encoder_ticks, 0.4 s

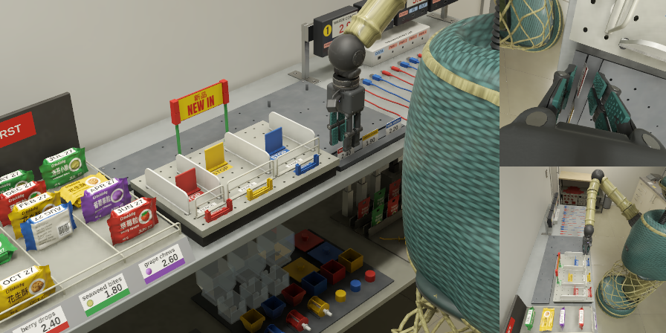R joints 128 36 41 135 -83 -53 -4, 510 -130 18, 0 0 -100, 100 -4 0, 32. Torso joints 614. Camera -571 1155 975, 64 -57 -52, -68 -73 -4
3500,2458,2515,3583,1102,1448,1998,32,614

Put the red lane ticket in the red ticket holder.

3480,2443,2503,3578,1076,1466,2016,0,614
